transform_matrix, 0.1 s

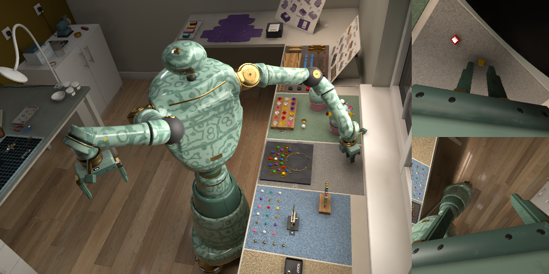R 362 -448 585, 0 0 -100, 0 -100 0, 110. L 340 616 36, 3 16 -99, 98 -22 -1, 25. Base. Camera 1184 -343 1397, -70 21 -68, 43 89 -16
right matrix: 1.000 0.001 -0.002 0.362 0.001 -1.000 0.000 -0.448 -0.002 0.000 -1.000 0.585; gripper: 0.110
left matrix: 0.216 0.976 0.031 0.340 0.962 -0.218 0.162 0.616 0.165 -0.006 -0.986 0.036; gripper: 0.025
base: 0.000 0.000 0.000

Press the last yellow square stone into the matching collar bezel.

right matrix: 1.000 0.000 -0.002 0.362 0.000 -1.000 0.000 -0.448 -0.002 0.000 -1.000 0.585
left matrix: 0.212 0.977 0.030 0.342 0.962 -0.214 0.171 0.618 0.173 -0.008 -0.985 0.033
